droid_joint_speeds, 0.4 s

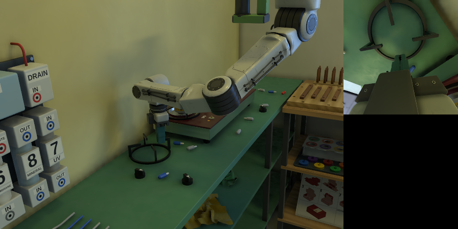R joints -72 62 91 86 -62 -87 -65, 775 188 55, 0 0 -100, 77 -64 0, 5. Torso joints 488. Base. Camera 54 1236 658, 50 -79 -37, -86 -52 -6

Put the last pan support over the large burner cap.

[0.00, 0.07, -0.01, 0.06, -0.07, -0.04, -0.04, 1.00, 0.003, 0.000, 0.000, 0.000]
